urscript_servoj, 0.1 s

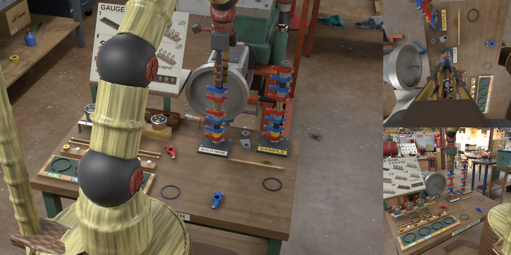R joints 0 26 21 74 0 59 82, 701 3 1052, 0 0 -100, -99 -14 0, 21. Torso joints 251. Camera -550 -412 1806, 75 31 -59, 39 -92 2
servoj([-0.0041, 0.4457, 0.3642, 1.2968, -0.0037, 1.0269, 1.4331])
rq_move(215)
set_torso([0.251])

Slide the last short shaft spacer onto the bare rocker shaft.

servoj([-0.0045, 0.4494, 0.3624, 1.2925, -0.0048, 1.0306, 1.4340])
rq_move(174)
